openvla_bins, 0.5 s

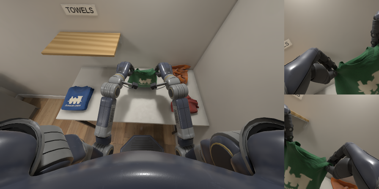R 93 -152 607, -24 -13 96, -4 -99 -15, 1, tips 17 37 124, 20 54 127, 4 51 126, -13 47 121, -28 49 109. L -65 -155 608, 27 -13 96, -7 99 15, 0, tips 17 -38 124, 24 -52 126, 4 -51 125, -12 -47 122, -27 -49 109. Base. Head 0 60. Camera 695, 0 -50 -87

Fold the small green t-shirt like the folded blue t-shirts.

127 182 141 117 128 129 0 128 128 128 128 128 128 128 128 128 128 128 128 128 128 128 127 182 142 116 127 130 0 128 128 128 128 128 128 128 128 128 128 128 128 128 128 128 128 128 128 128 128
